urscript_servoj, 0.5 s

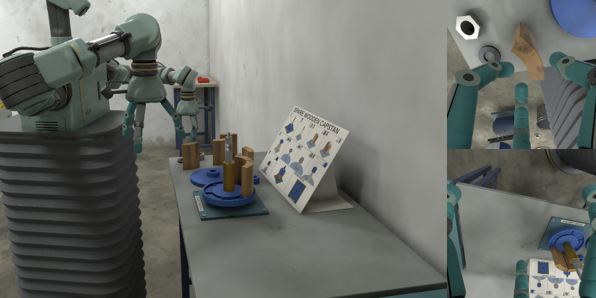R joints 115 63 -91 118 -116 130 101, 383 -318 328, 0 0 -100, 0 100 0, 142, tips 0 -82 147, 71 41 147, -71 41 147. L joints 55 76 -56 131 123 -116 -142, 335 365 142, 0 0 -100, 59 -81 0, 40, tips 0 45 147, 17 -9 146, -17 -10 147. Torso joints 385. Base. Camera 678 -1242 599, -12 95 -30, 99 12 0
servoj([2.0133, 1.1057, -1.5865, 2.0681, -2.0270, 2.2670, 1.7570]) # right
rq_move(0) # right
set_thumb([0.000, -0.082, 0.147]) # right
set_index([0.071, 0.041, 0.147]) # right
set_middle([-0.071, 0.041, 0.147]) # right
servoj([0.9604, 1.3333, -0.9832, 2.2932, 2.1399, -2.0292, -2.4855]) # left
rq_move(183) # left
set_thumb([0.000, 0.045, 0.147]) # left
set_index([0.017, -0.009, 0.146]) # left
set_middle([-0.017, -0.010, 0.147]) # left
set_torso([0.385])
set_base([0.000, 0.000, 0.0000])

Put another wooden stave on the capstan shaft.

servoj([2.0136, 1.1057, -1.5863, 2.0690, -2.0272, 2.2673, 1.7577]) # right
servoj([0.9439, 1.3445, -0.9791, 2.2999, 2.1237, -2.0109, -2.5091]) # left
set_thumb([0.000, 0.046, 0.147]) # left
set_base([0.000, 0.000, 0.0003])
